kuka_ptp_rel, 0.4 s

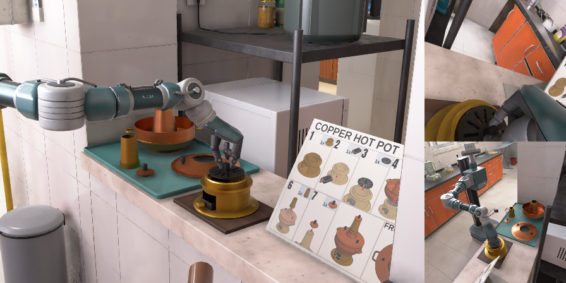R joints 87 68 -91 78 65 -57 42, 630 -473 127, 1 -1 -100, 91 -41 1, 4, tips 15 33 124, 16 58 126, 7 45 63, -10 43 56, -23 42 51. Torso joints 529. Base. Camera -86 -1619 629, 48 82 -31, 86 -50 0

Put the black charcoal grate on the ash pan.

PTP_REL {A1 -1.16, A2 -0.05, A3 -0.17, A4 -0.10, A5 -0.50, A6 1.20, A7 0.62}
GRIP(0.0)
